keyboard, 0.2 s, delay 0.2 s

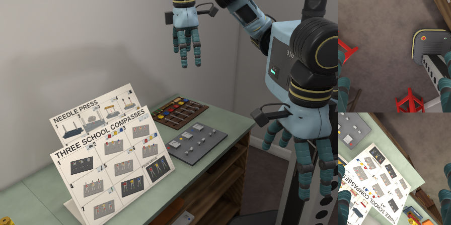R 37 261 770, 3 100 1, 15 0 -99, 112, tips 19 -66 131, 19 66 131, -19 66 131, -19 -66 131. L 209 346 386, 0 100 0, -17 0 99, 112, tips 19 66 131, 19 -66 131, -19 -66 131, -19 66 131. Base. Camera 814, -2 51 86, 100 5 0

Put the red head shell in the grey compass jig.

R> d9 f29 s7 e4 l4
